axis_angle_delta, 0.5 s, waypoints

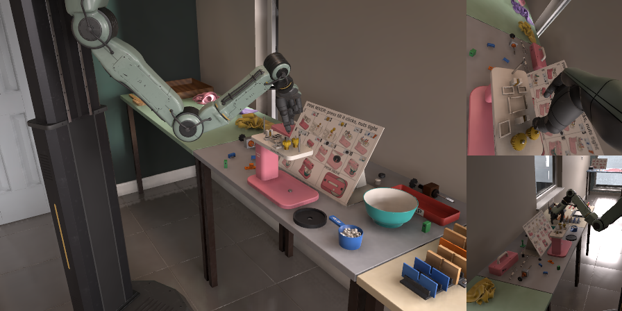R 533 424 1059, 19 4 -98, -26 97 -1, 37, tips 19 17 149, 19 95 150, 8 52 90, -13 49 79. Base. Camera 1115 -917 1549, -48 79 -39, 86 51 -3

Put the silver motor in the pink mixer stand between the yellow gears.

position: -13.5 13.7 -4.8; rotation: -0.03 0.53 -0.85 23.6; gripper: 3.8; thumb: 0.0 -0.1 0.0; index: 0.0 0.1 0.0; middle: 0.0 0.0 0.0; ring: 0.0 0.0 0.0
base: 0.0 0.0 0.0
